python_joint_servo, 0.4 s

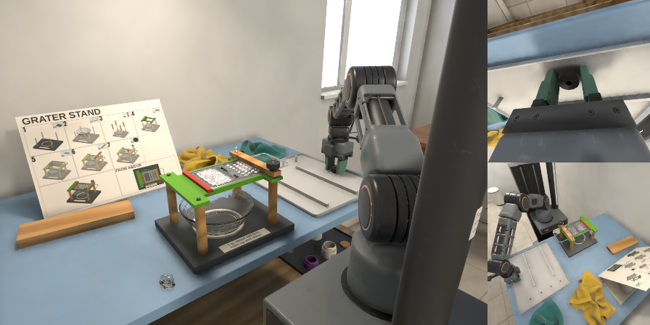R joints 42 53 67 0 60 -131, 490 -393 871, 0 0 -100, -100 3 0, 38. Torso joints 472. Base. Camera -163 477 1305, 76 -54 -36, -59 -81 -2
arm.servo_j([0.741, 0.928, 1.163, -0.002, 1.048, -2.284])
arm.gripper.move(0.038)
torso.move(0.472)
base.move(0.000, 0.000, 0.000)

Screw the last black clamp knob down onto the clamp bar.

arm.servo_j([0.741, 0.926, 1.163, -0.002, 1.050, -2.284])
arm.gripper.move(0.000)
base.move(0.000, 0.000, 0.001)
